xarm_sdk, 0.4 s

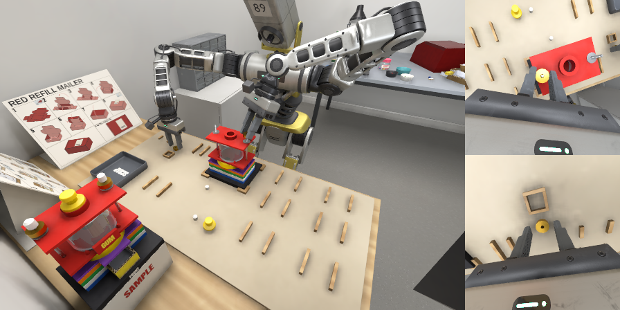R 417 -288 858, 0 0 -100, 1 -100 0, 42. L 421 63 1028, 41 -23 -88, -50 -87 0, 24. Base. Camera 930 336 1398, -66 -43 -62, -52 85 -3
right.set_servo_cartesian([417.4, -287.7, 857.6, -179.7, 0.2, 0.4])
right.set_gripper_position(323)
left.set_servo_cartesian([421.2, 63.0, 1028.4, -179.9, -27.9, -29.8])
left.set_gripper_position(186)
base.move(0.0, 0.0, 0.0)

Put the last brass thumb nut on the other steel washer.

right.set_servo_cartesian([416.6, -287.6, 843.9, -179.8, 0.1, 0.4])
left.set_servo_cartesian([420.3, 63.1, 1016.5, -179.8, -27.9, -29.8])
left.set_gripper_position(124)
